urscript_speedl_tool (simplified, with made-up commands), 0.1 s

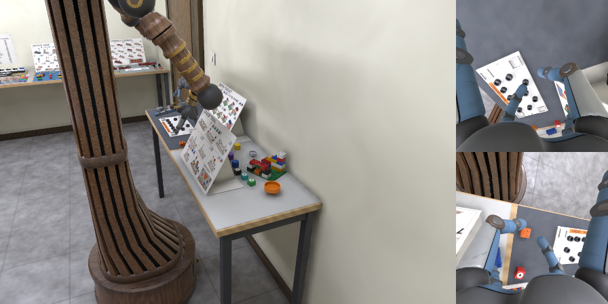R -281 753 1770, -45 89 7, 15 0 99, 40, tips 0 -30 179, 146 0 158, 0 29 178, -146 0 157. L -277 745 2231, 0 100 0, 71 0 71, 40, tips 0 30 179, 146 0 157, 0 -30 178, -146 0 157. Base. Camera 864, 0 45 89, 100 0 0

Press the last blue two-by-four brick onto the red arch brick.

right: speedl(in_tool([-0.002, -0.001, 0.006, 0.00, 0.00, 0.00]), a=5)
right: rq_move(203)
right: set_thumb([0.000, 0.000, 0.000])
right: set_index([0.000, 0.000, 0.000])
right: set_middle([0.000, 0.000, 0.000])
right: set_ring([0.000, 0.000, 0.000])
left: speedl(in_tool([0.000, 0.000, 0.000, 0.00, 0.00, 0.00]), a=5)
left: rq_move(202)
left: set_thumb([0.000, 0.000, 0.000])
left: set_index([0.000, 0.000, 0.000])
left: set_middle([0.000, 0.000, 0.000])
left: set_ring([0.000, 0.000, 0.000])
set_base([0.000, 0.000, 0.00])
